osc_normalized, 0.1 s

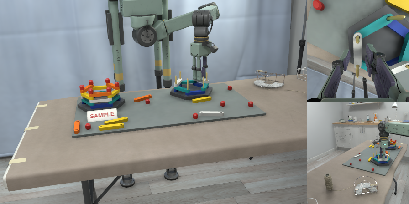R 545 198 81, 0 0 -100, 50 -87 0, 33. Base. Camera 1828 -242 470, -92 16 -36, 18 98 -4

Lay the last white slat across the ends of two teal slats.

[0.019, -0.005, 0.095, -0.001, 0.001, 0.009, 0.45, 0.000, 0.000, 0.000]
